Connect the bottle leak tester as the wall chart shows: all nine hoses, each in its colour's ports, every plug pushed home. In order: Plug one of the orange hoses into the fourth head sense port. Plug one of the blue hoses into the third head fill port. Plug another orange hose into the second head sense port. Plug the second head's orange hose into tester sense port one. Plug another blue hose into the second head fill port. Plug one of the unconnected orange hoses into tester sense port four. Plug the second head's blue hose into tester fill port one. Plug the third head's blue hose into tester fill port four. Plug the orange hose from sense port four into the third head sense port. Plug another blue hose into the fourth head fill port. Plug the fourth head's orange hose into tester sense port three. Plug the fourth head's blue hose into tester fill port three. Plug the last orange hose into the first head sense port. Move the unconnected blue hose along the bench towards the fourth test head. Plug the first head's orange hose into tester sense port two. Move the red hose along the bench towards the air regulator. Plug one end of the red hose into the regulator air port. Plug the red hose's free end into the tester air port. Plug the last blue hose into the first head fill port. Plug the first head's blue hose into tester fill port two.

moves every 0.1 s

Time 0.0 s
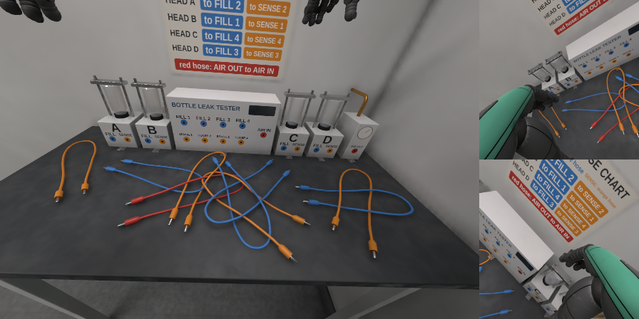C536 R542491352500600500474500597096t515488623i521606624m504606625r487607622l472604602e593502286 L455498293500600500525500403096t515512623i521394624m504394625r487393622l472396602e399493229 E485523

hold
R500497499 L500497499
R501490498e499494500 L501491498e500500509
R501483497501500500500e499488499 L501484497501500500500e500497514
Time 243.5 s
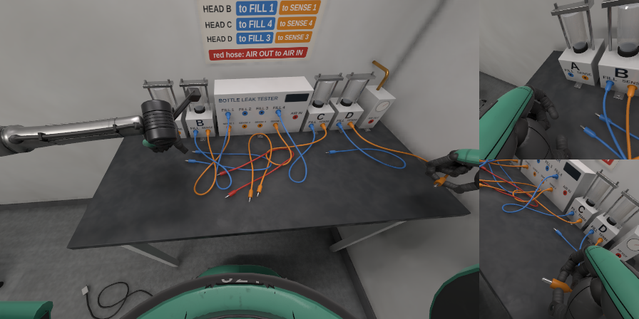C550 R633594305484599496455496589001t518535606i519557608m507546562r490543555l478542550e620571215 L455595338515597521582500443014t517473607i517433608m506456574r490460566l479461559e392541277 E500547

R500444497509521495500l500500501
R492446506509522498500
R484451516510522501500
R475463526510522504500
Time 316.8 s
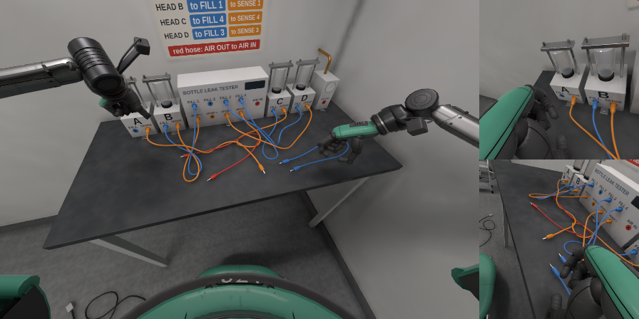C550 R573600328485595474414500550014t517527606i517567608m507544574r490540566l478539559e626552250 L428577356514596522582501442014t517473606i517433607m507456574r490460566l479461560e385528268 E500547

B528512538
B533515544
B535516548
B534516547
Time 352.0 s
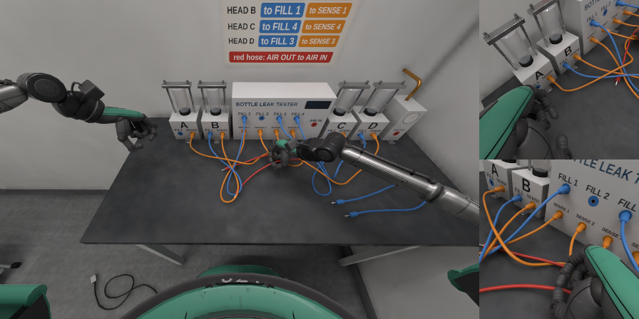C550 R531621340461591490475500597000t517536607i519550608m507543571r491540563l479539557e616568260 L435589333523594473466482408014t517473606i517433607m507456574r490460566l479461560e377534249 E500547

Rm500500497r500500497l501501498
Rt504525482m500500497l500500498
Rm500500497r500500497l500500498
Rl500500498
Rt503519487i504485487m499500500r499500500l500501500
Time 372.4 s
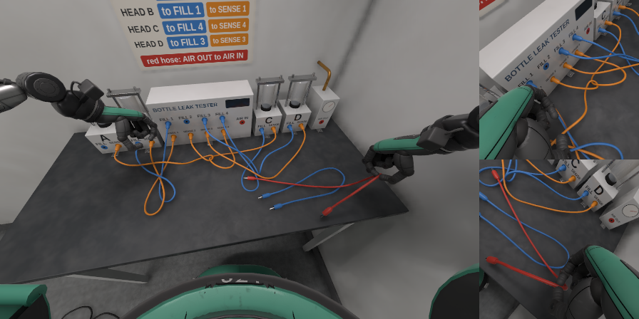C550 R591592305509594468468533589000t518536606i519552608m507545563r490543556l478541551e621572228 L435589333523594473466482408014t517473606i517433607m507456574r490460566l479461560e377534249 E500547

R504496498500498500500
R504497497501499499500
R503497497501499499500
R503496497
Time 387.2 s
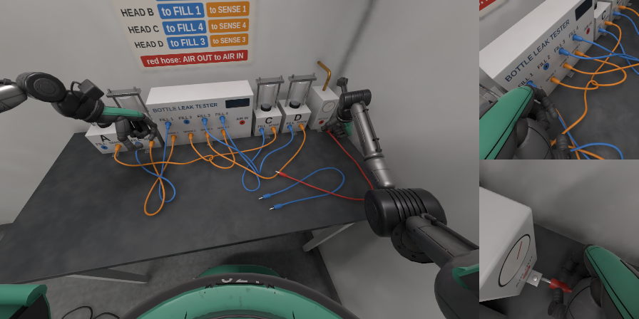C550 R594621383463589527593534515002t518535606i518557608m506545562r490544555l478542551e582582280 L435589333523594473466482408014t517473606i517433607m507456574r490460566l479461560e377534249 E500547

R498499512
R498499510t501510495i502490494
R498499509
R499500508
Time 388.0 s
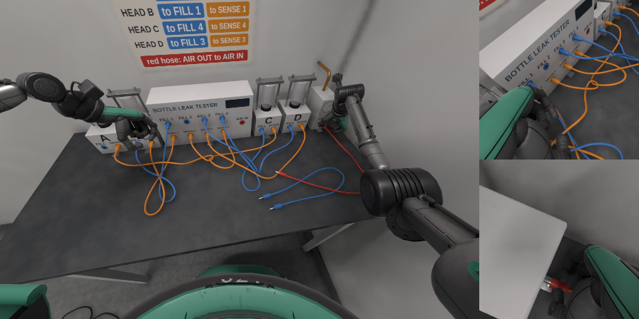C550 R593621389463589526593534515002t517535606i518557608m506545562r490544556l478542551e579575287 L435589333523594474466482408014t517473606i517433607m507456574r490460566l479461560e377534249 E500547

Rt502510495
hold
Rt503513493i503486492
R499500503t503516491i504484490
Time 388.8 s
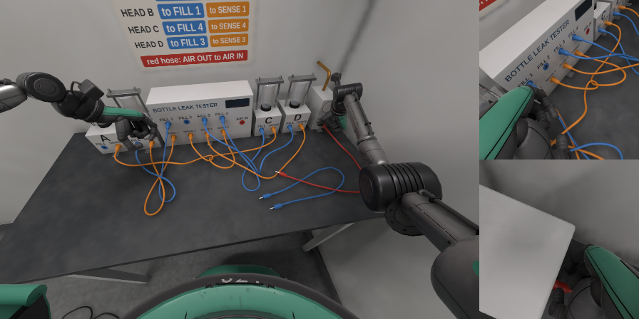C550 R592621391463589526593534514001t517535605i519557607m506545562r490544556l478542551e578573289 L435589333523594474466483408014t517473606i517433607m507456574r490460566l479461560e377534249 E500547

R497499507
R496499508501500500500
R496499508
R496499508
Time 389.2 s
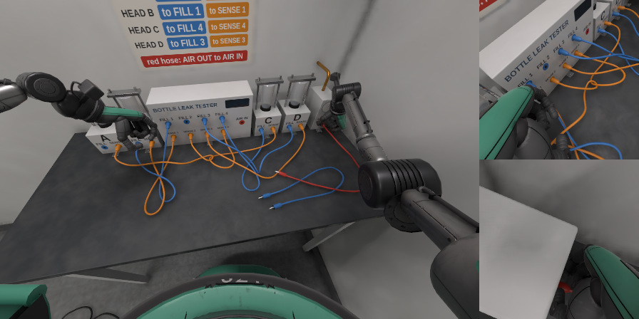C550 R592621392463589526593534514001t516535605i519557607m506545562r490544556l478542551e577571291 L435589334523594474466483408014t517473606i517433607m507456574r490460566l479461560e377534249 E500547

R496500508
R496499508
R497499506
R499499502
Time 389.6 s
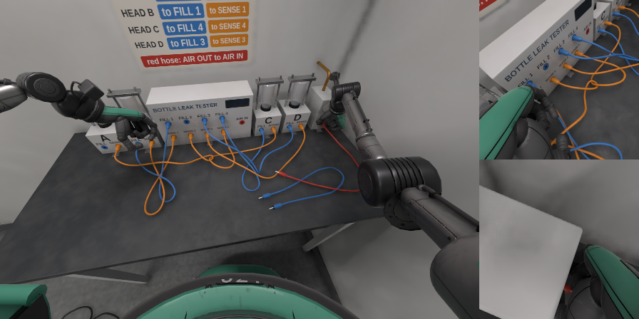C550 R592621393463589527593534514001t516535605i518557607m506545562r490544556l478542551e577571291 L435589333523594474466483408014t517473606i517433607m507456574r490460566l479461560e377534249 E500547

R500499499
R500500497
R501500496
R500500496
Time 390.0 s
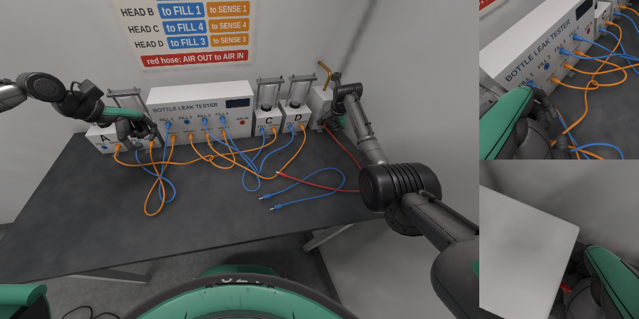C550 R592621391463589527593534515001t518535606i519557607m506545562r490544556l478542551e578573288 L435589333523594473466482408014t517473606i517433607m507456574r490460566l479461560e377534248 E500547

Rt502520488i505481487
Rt502522486i505479485
hold
Rt501517490i504483489
R501500498t500506497i501494497
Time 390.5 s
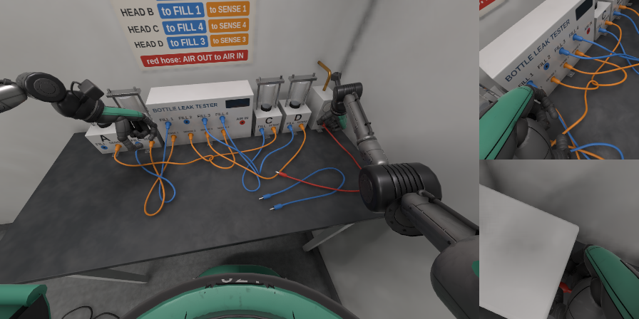C550 R592621391463589527593534515001t519535606i519557608m506545562r490544556l478542551e578573288 L435589333523593473466482408014t517473606i517433607m507456574r490460566l479461560e377534248 E500547

R501500499t500499500i500500501
Rt500499500i500501500
R501499498t500498499i500501499
R500494493t500498500i500502499
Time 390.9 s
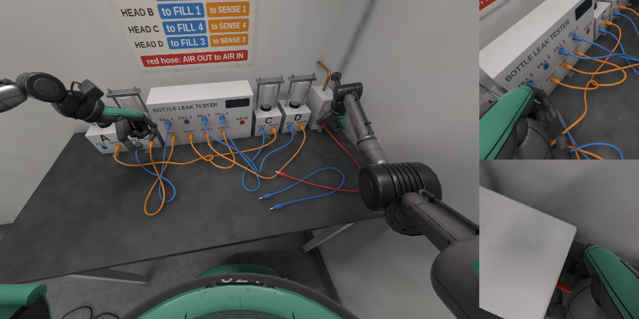C550 R592620391463589526593534515005t519532606i518559608m506545562r490544556l478542551e578573289 L435589333523594473466482408014t517473606i517433607m507456574r490460566l479461560e377534249 E500547

R499487487t499495500i499506499m500499502r500499501l500499501
R496482479500498499500t499494501i499509499m500499506r500498505l501498504
R493479472500495498500t499496500r500499504e514521477
R487479465501490497500i500502500m500500506r500498506l501498505
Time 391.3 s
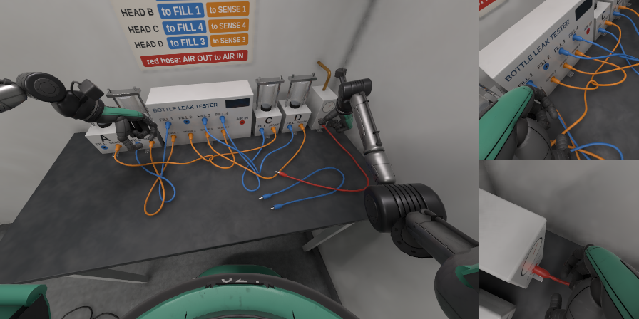C550 R590612381464590526593532519015t518527606i517568607m506544568r490542560l478540555e582580281 L435589333523593473466482408014t517473606i517433607m507456574r490460566l479461560e377534249 E500547

R481479459502485495500m500500506r500500503l500500503
R475481455503480493500m500499505r500500502l500500503
R470484452504476493500r500500502
R466488451505474493500l501499502
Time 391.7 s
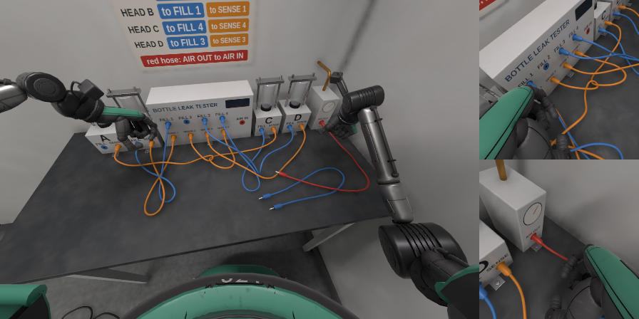C550 R579605361466592521586521548014t517527606i518567607m506543574r490541564l478540558e588591265 L435589333524593473466482408014t517473606i517433607m507456574r490460566l479461560e377534249 E500547

R463492452505474493500m500500501e518513457
R460497454506475494500r500499501
R459501456506475495500
R461505459506478496500r500499501
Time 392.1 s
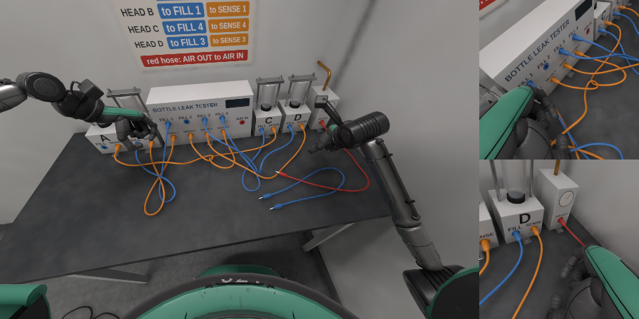C550 R563604341468593518565507576014t517527606i518567607m506543574r490540565l479539559e594596247 L435589333523593473466482408014t517473606i517433607m507456574r490460566l479461560e377534249 E500547

R464508463505481497500
R469511469504485498500
R474513474504489499500
R480515479502493500500
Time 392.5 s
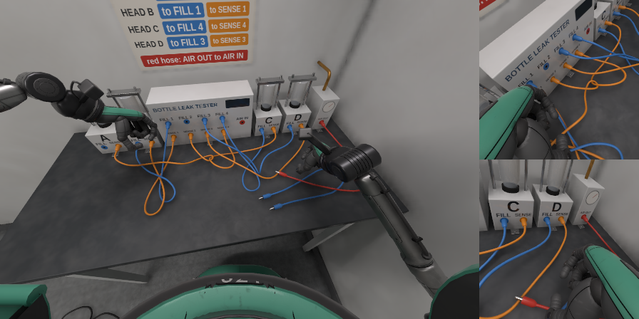C550 R550609329468593518549500587014t517527606i518567607m506543574r490540566l479539559e597597232 L435589333523594473466482408014t517473606i517433607m507456574r490460566l479461560e377534249 E500547

R486515484
R492509491
R497503497500500500500
hold
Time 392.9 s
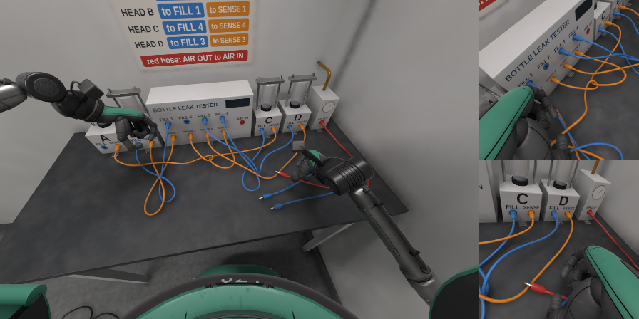C550 R547612325467593518548500588014t517527606i518567607m506543574r490540566l479539559e596597228 L435589333523594473466482408014t517473606i517433607m507456574r490460566l479461560e377534249 E500547

hold
hold
R495504505
R490510511500499500500
R489516512e495503509
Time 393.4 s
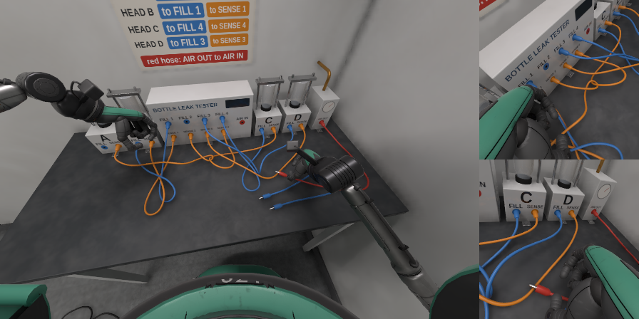C550 R545615328467593517547500588014t517527606i518567607m506543574r490540566l479539559e594598230 L435589333523594474466482408014t517473606i517433607m507456574r490460566l479461560e377534249 E500547

R491519510500499500500
R494521507
R496520505
R497519502500499501500
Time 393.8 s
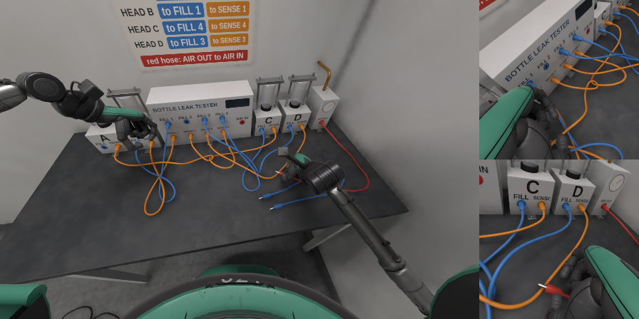C550 R542624331467593517546500589014t517527606i518567607m506543574r490540566l479539559e592599231 L435589333523594473466482408014t517473606i517433607m507456574r490460566l479461560e377534249 E500547

R498516501
R499513501
R499511501
hold
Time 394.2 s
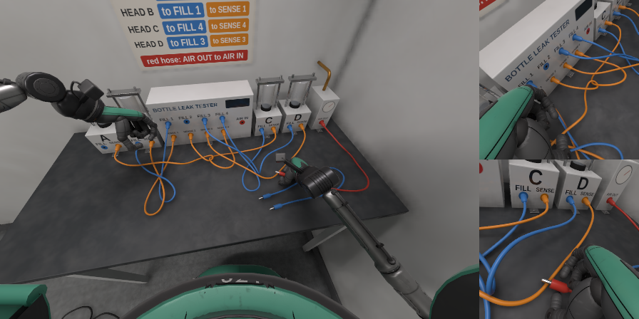C550 R541629332466593517546500589013t518527605i518567607m506543574r490540566l479539559e592600230 L435589333523594474466482408014t517473606i517433607m507456574r490460566l479461560e377534249 E500547

hold
Rt500502501i500498501
Rt500504501i500496501
Ri500495501
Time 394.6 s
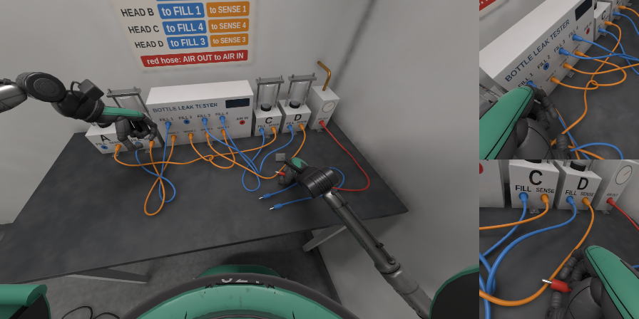C550 R541629332466593517546500589010t518529606i518564608m506543574r490540566l479539559e592600230 L435589333523594474466482408014t517473606i517433607m507456574r490460566l479461560e377534249 E500547

Rt500503500i501495500
Ri501495500
Rt499502500i500495500
Rt499502500i500495500
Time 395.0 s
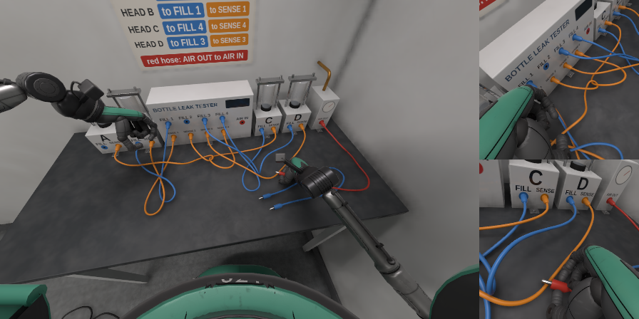C550 R541629332466593517546500589004t518532606i518559608m506543574r490540566l479539559e592600230 L435589333523594473466482408014t517473606i517433607m507456574r490460566l479461560e377534249 E500547

Ri499500500
Rt500507497i501493496m500500498r500500499l500500499
Rt502516491i504485490m500500497r500500497l500500497
Rt503522487i505479485m500500497
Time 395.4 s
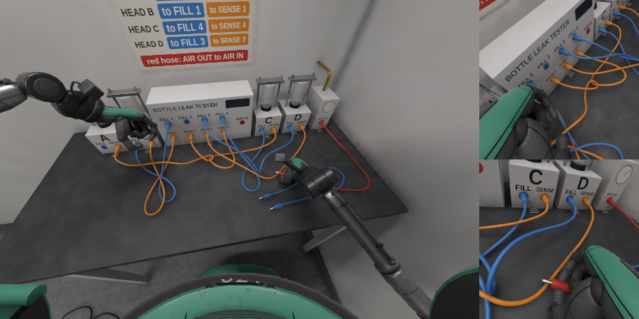C550 R541629332466593517546500589001t518534605i519557606m506543572r490540564l479539557e592600230 L435589333523594473466482408014t517473606i517433607m507456574r490460566l479461560e377534249 E500547

Rt503520488i505481487m500500497r500500497l501501497
Rt503522488i505480487m500500497r500500497
Rm500500497l501501498
Rm500500497r500500497l500500498
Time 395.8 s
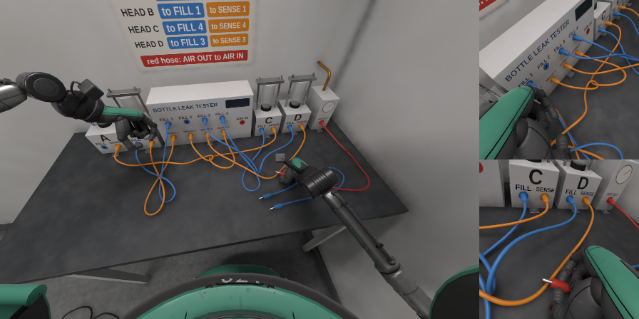C550 R541629332466593517546500589000t518535605i519557607m506543569r491540561l479540555e592600230 L435589333523594474466482408014t517473606i517433607m507456574r490460566l479461560e377534249 E500547

R501502500
Rt503521487i505479486m500500497r499501497l500500498
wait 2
Rm500501498r500501499l500501499
hold
R502500499
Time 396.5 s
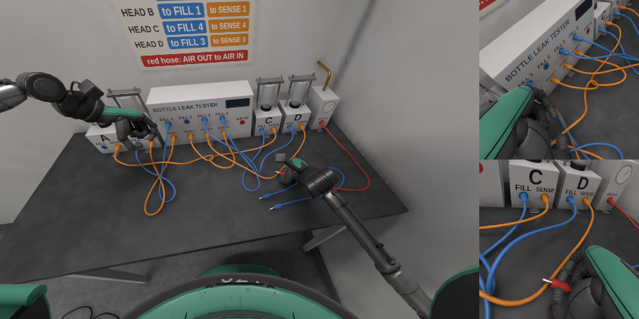C550 R542629332466593517546500589001t518535605i519557607m506544563r490541557l478541552e592600230 L435589333523594474466482408014t517473606i517433607m507456574r490460566l479461560e377534249 E500547

R505498498m500501499r500501499l500501499
R508496496t502521487
R511494494t502517490i504483489m500501499r500501499
R514493493t501513493i503487492m500501498r500501499l500501499
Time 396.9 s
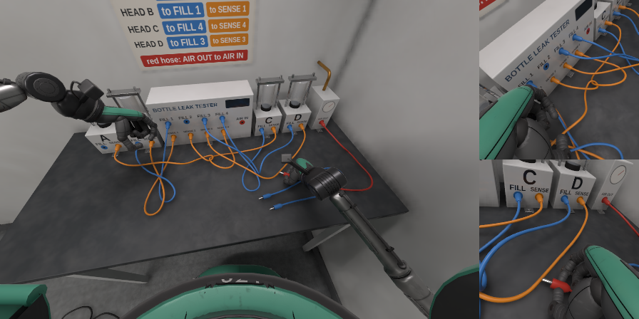C550 R545628330466593517546501589001t518535605i519557607m506545562r490542556l478542551e594599228 L435589333523594473466482408014t517473606i517433607m507456574r490460566l479461560e377534249 E500547

R515493492t501509495i502490495m500500499
R514491493r499501499
R512490494r499501500l500499500
R509489495
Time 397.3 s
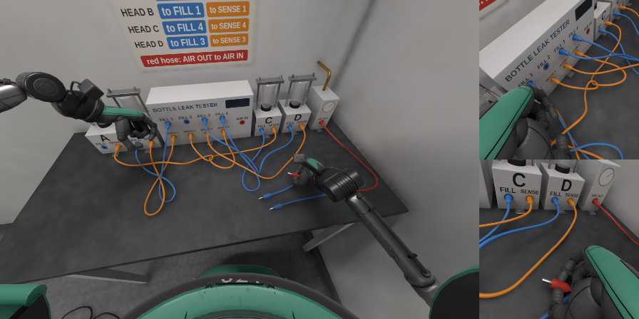C550 R551624327466593517546501589002t518535605i519557608m506545561r490543555l478542550e599596224 L435589333523594473466482408014t517473606i517433607m507456574r490460566l479461560e377534249 E500547

R505489497
R503492499
R501496500
hold
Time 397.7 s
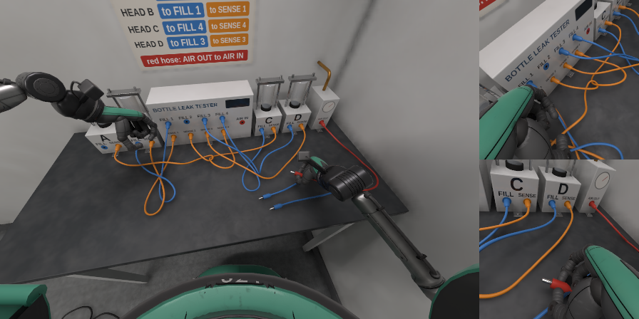C550 R552621326466593517546501589002t518535605i519557608m506545561r489543555l477542550e600595224 L435589333523594473466482408014t517473606i517433607m507456574r490460566l479461560e377534249 E500547

hold
R494487504499503500500e496503513
R486474509498507500500e487510528
R477469516496513501500t501510495i502488493m500500501
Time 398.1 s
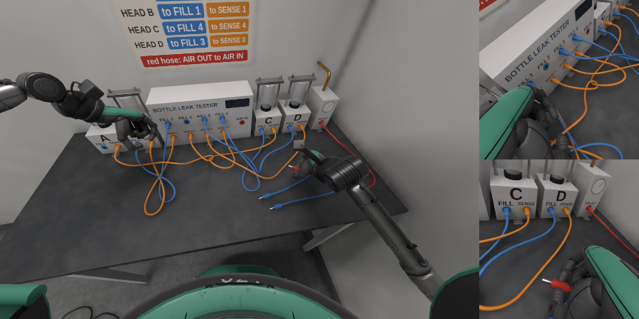C550 R548614329467593517552502585002t518535605i519557608m506545561r489543555l477542550e597596229 L435589333523594474466482408014t517473606i517433607m507456574r490460566l479461560e377534249 E500547

R468471521494519503500t501513494i503486491l501500501
R459475526492524504500t502515492i504484489
R452481530491528505500t502517490i504482488e434502566
R451489532492529507500t502519488i504480486e442489561
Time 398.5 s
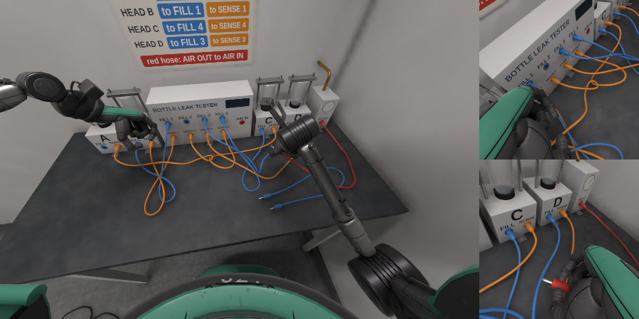C550 R533605339467593518575514564002t518535605i518557608m506545562r489544556l478542551e574601255 L435589333523594473466482408014t517473606i517433607m507456574r490460566l479461560e377534249 E500547

R454497532493528507500t503521487i505479485e447483549
R460503530494526507500e449483535
R465507528495523507500e457482528
R472510526497520507500e473480525
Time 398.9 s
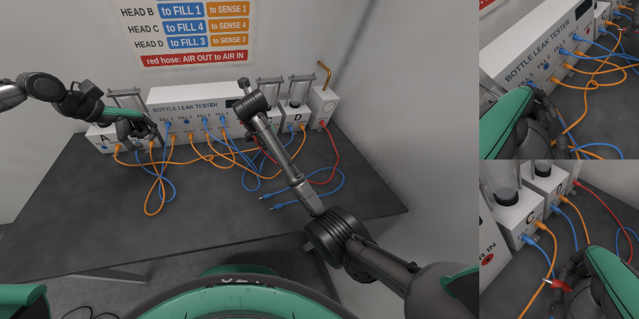C550 R513606353466591523592528526001t518535605i519557607m506545562r489544556l478542551e553594272 L435589333523594473466482408014t517473606i517433607m507456574r490460566l479461560e377534249 E500547

R478511525498517506500e485479524
R485509523499511504500e493480521
R491507519500506503500e497484516
R497503511e500491508
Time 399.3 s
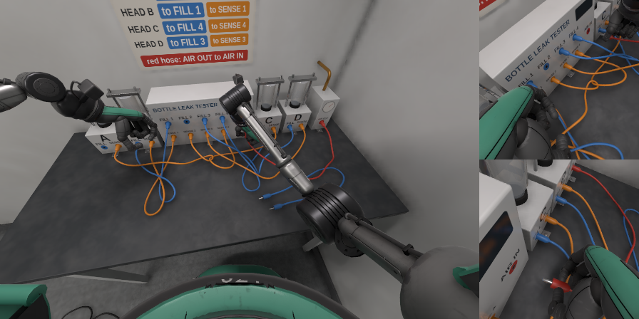C550 R507610362465590526594533511001t518535605i519557607m506545562r489544556l478542551e548585281 L435589333523594474466482408014t517473606i517433607m507456574r490460566l479461560e377534248 E500547

R500501504500501501500e501497503
Rt503519488i505480486
Rt502515492i504484490m500500499r500500499l500500499
Rt501511495i503487493l500501499
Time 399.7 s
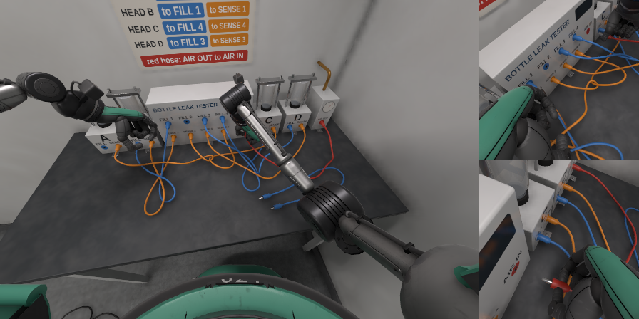C550 R507610363465590527594534511001t518535605i518557608m506545562r490543555l478542550e548584282 L435589333523594473466482408014t517473606i517433607m507456574r490460566l479461560e377534249 E500547

Rt500509496i502489494
Rt501509496l501500500e505499502
R500499500m500500501e515493509
Re523486514
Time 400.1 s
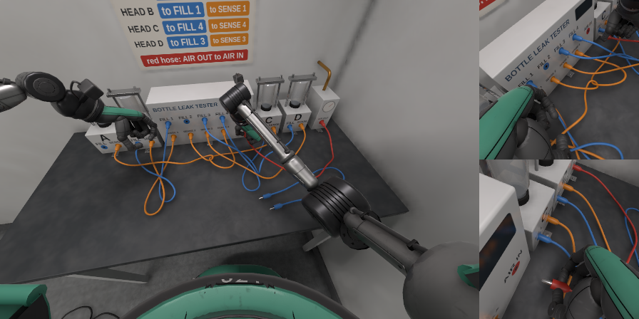C550 R507610363465590527594533511002t518534606i518557608m506545562r490544555l478542550e551583284 L435589333523594473466482408014t517473606i517433607m507456574r490460566l479461560e377534249 E500547

Rt502512494i503487492r500500501e526482516
Rt502515492i503485490l500500501e525480516
Rt502517490i504483488e522478515
Rt502519489i504481487e520474515
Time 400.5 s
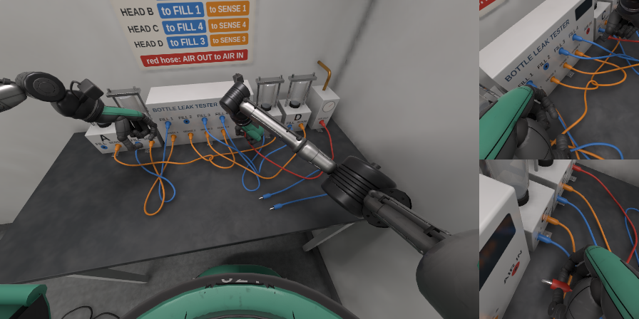C550 R507610363465590527594533511002t518535605i519557608m506545562r490543556l478542551e561575290 L435589333523594473466482408014t517473606i517433607m507456574r490460566l479461560e377534249 E500547

Rt503521487i504480485e519472514
Rt504522487i505479484e516471513
Re514470512
Re509476509
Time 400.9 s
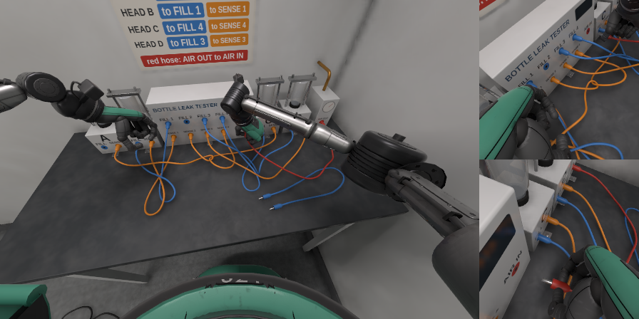C550 R507610363465590527594533511001t518535605i519557607m506545562r490543556l478542551e568562296 L435589333523594473466482408014t517473606i517433607m507456574r490460566l479461560e377534249 E500547

hold
R500499500t503520488i505480486
Rt502516491i504484489m500500499r500500499l500500499
R500500500500500501500t502512494i503487492r500501498
Rt501509496i502490494r500500499
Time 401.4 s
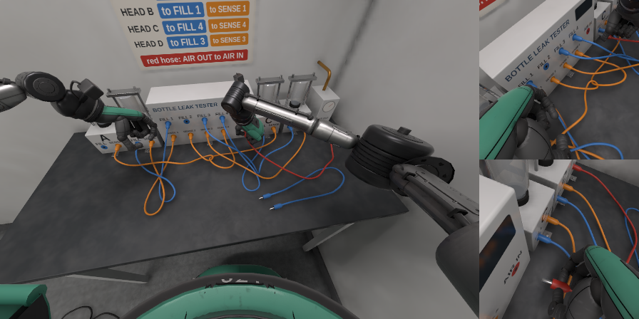C550 R507610363465590527594533511002t518535606i519557608m506545562r490543555l477542550e569560297 L435589333523594473466482408014t517473606i517433607m507456574r490460566l479461560e377534249 E500547

Rl501500500
Rm500500501
hold
hold
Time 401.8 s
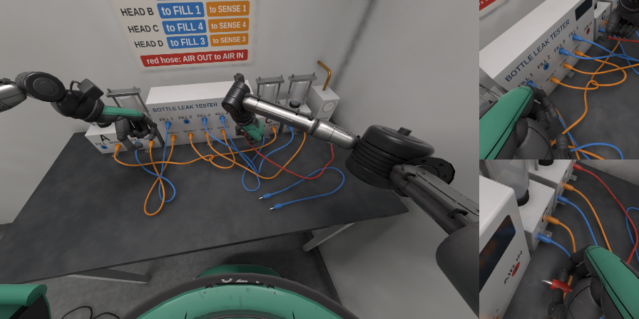C550 R507610363464590527593534511002t518534606i518557608m506545562r490543555l478542550e569560297 L435589333523594473466482408014t517473606i517433607m507456574r490460566l479461560e377534249 E500547

hold
hold
hold
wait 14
R499498506498501499500
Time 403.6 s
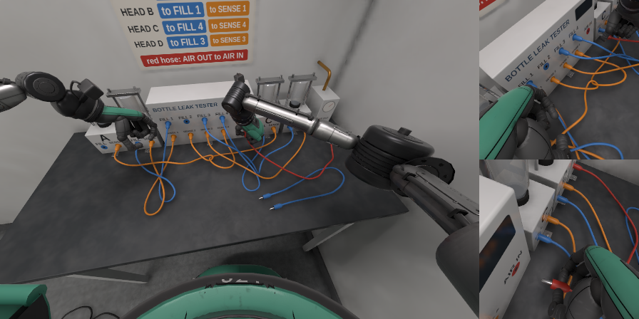C550 R507610363464590527593534511002t518534606i518557608m506545562r490543555l478542550e569560297 L435589333523594473466482408014t517473606i517433607m507456574r490460566l479461560e377534249 E500547

R498498513496502499500
R497498516495502499500
R497498515496502499500
R498498512t502511495i502488493r500500501l500500501
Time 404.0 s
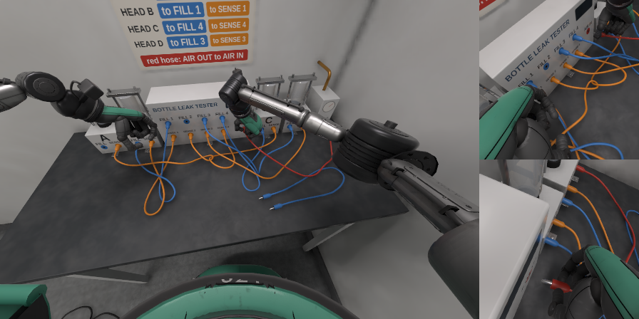C550 R506609368466591522594533507002t518534606i518557608m506545562r490543555l478542550e561557299 L435589333523594473466482408014t517473606i517433607m507456574r490460566l479461560e377534248 E500547

R499499510t502510495i502489494
R499499509i500489493
R499499507t503510495
R499499506500500500500
